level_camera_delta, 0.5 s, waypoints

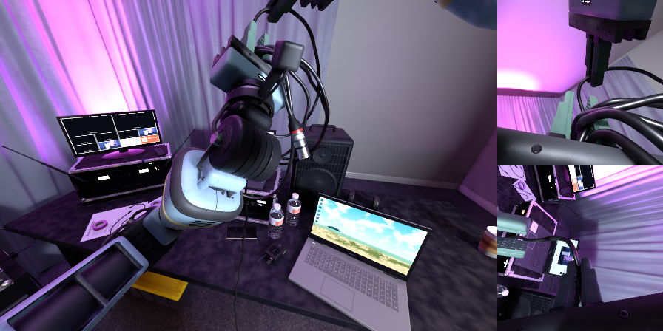R 46 -112 411, -46 42 78, -24 -91 35, 5. L 13 -63 360, 9 -70 71, 76 51 40, 17. Head 14 26. Camera 696, 0 44 90, 100 0 0

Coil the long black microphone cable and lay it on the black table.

R498500443500500500495 L501499499500500500544 E500501
